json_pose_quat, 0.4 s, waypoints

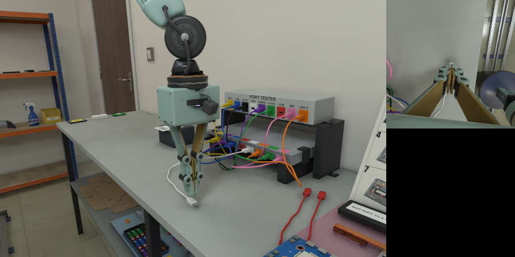R 603 -431 49, 0 1 -100, -100 9 0, 0. Camera 268 -917 343, 56 79 -25, 81 -59 -4
{"arm": {"position": [0.603, -0.431, 0.049], "rotation": [0.001, -0.674, 0.739, 0.004], "gripper": 0.000}}

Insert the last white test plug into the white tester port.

{"arm": {"position": [0.604, -0.423, 0.039], "rotation": [0.001, -0.672, 0.741, -0.001], "gripper": 0.024}}
